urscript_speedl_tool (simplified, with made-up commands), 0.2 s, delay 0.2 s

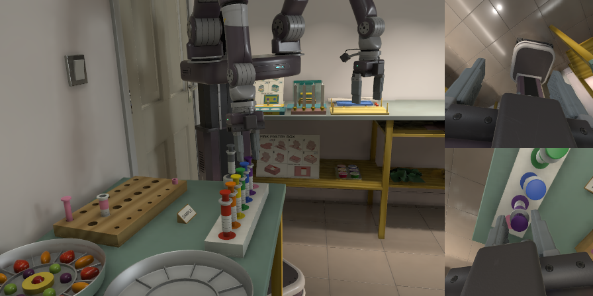R 57 308 1001, 5 99 -15, -95 -1 -32, 35. L 470 199 1246, 0 100 0, -85 0 -52, 94. Base. Camera 450, -1 27 96, 100 5 0

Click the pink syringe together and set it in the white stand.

right: speedl(in_tool([-0.026, 0.131, -0.041, -0.07, -0.01, 0.39]), a=5)
right: rq_move(159)
left: speedl(in_tool([-0.001, -0.002, 0.000, 0.00, 0.00, 0.00]), a=5)
left: rq_move(0)
set_base([0.000, 0.000, 0.00])
